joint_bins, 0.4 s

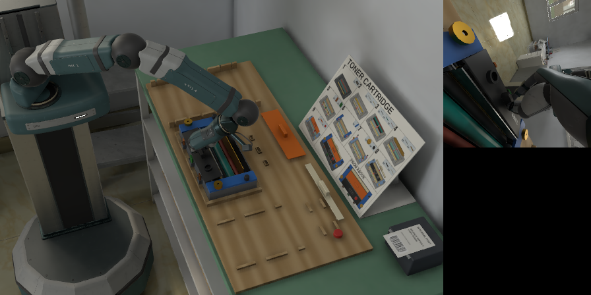R joints -55 64 57 104 136, 336 421 91, -49 2 -87, -2 -100 -1, 0, tips 16 35 124, 18 56 125, 7 45 62. Torso joints 673. Base. Camera 1571 44 1386, -66 24 -71, 34 94 0

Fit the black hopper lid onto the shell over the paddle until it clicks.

128 131 126 127 128 0 128 128 128 128 128 128 128 128 128 128 128 128 128
